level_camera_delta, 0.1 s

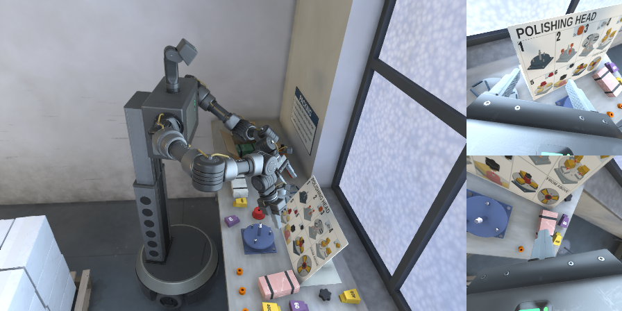R 219 929 862, 35 91 -24, 61 -41 -68, 0. L 312 939 1151, 61 71 -35, -49 -2 -87, 92. Base. Camera 1186, 3 57 82, 100 -4 0

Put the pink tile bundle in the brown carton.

R500504497501501500501 L500500501 B500500500
